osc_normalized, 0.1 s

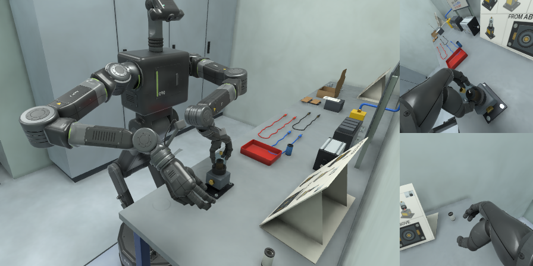R 535 -307 1049, 42 59 -69, 81 -59 -1, 48, tips 15 15 124, 24 78 125, 6 78 125, -10 40 66, -22 39 60. L 413 -64 1000, 0 0 -100, -20 -98 0, 41, tips 13 -19 124, 25 -76 125, 5 -74 125, -10 -43 56, -22 -42 51. Base. Camera 844 -752 1516, -55 70 -46, 77 64 6

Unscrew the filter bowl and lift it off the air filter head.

[0.002, 0.002, 0.000, 0.000, 0.000, 0.000, 0.01, 0.000, 0.000, 0.000, 0.000, 0.000, 0.000, 0.000, 0.000, 0.000, 0.000, 0.000, 0.000, 0.000, 0.000, 0.000, 0.004, 0.005, 0.001, 0.001, 0.008, 0.008, 0.45, 0.000, 0.000, 0.000, 0.000, 0.000, 0.000, 0.000, 0.000, 0.000, 0.000, 0.000, 0.000, 0.000, 0.000, 0.000, 0.000, 0.000, 0.000]
